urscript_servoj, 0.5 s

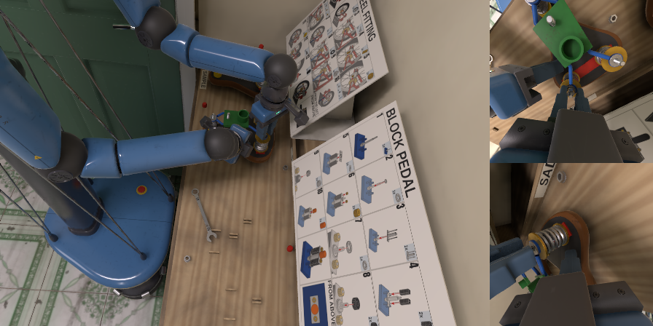R joints -17 1 88 30 -60 38, 498 15 63, 33 56 -76, -38 -66 -65, 0. L joints -23 25 75 0 -101 154, 548 18 126, 0 0 -100, 75 66 0, 18. Torso joints 815. Base. Camera 432 -544 865, 7 52 -85, 99 3 11
servoj([-0.2972, 0.0214, 1.5274, 0.5276, -1.0555, 0.6716]) # right
rq_move(255) # right
servoj([-0.3984, 0.4419, 1.3155, 0.0002, -1.7548, 2.6954]) # left
rq_move(206) # left
set_torso([0.815])
set_base([0.000, 0.000, 0.0000])

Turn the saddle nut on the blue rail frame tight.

servoj([-0.2994, 0.0228, 1.5188, 0.5233, -1.0526, 0.6723]) # right
rq_move(254) # right
servoj([-0.3985, 0.4426, 1.3144, 0.0004, -1.7551, 2.8958]) # left
rq_move(236) # left
set_base([0.000, 0.000, -0.0002])
